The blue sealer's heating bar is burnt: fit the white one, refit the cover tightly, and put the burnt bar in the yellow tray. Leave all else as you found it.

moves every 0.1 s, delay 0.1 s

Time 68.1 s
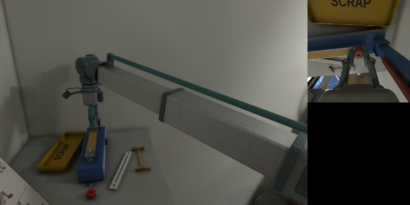C518 R440586456500600500480500598026e458533439

R500500500500440499500
R500500500500452500500
R500500500500470500500
hold
hold
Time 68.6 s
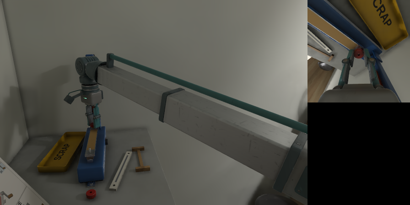C518 R440586456500600500420500560026e458533439

hold
hold
R500500500500513500510
R500500500500527500509
R500500500500545500500
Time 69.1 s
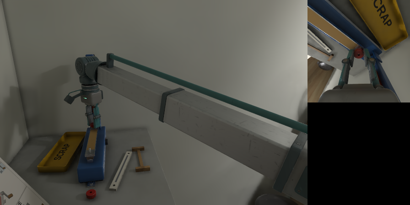C518 R440586456500600500423500564028e458533439

R500500500500557500500
R500500500500565500500
R500500500500568500500
R500500500500569500500
R500500500500570500500
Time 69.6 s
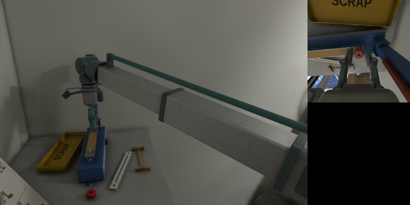C518 R440586456500600500498500600035e458533439

R500500500500570500500
R500500500500570500500
R500500500500569500500
R500500500501569500500
R500500500501569500500
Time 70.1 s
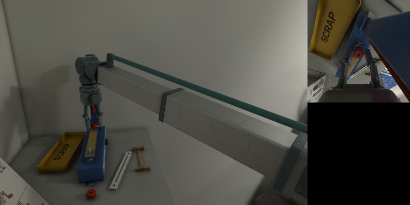C518 R440586456500600500585500553035e458533439

R500500499501569500500
R500500500500569500500
R500500500500570501500
R500500500500570501500
R500500500500570500500
